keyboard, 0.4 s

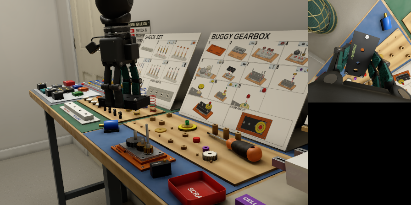R -87 165 761, 1 100 1, 54 -1 84, 57. Camera 291, -1 24 97, 100 6 0

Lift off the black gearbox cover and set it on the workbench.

> a17 f3 w30 q27 x9
